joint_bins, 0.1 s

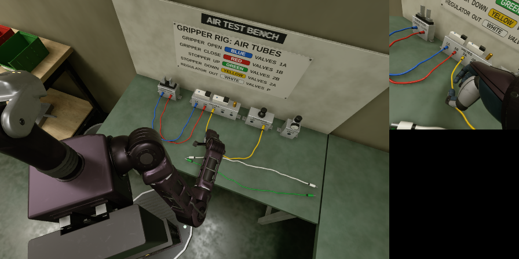R joints -36 10 47 112 51 -54 -4, 227 -413 87, 18 22 -96, 83 -56 3, 8, tips 15 25 90, 15 54 91, 5 37 62, -9 34 56, -18 33 50. Torso joints 865. Base. Camera -177 -215 1046, 44 -16 -89, -32 -95 1

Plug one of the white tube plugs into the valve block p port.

117 131 123 130 142 132 118 25 128 128 128 128 128 128 128 128 128 128 128 128 128 128 128 128 128 128 128
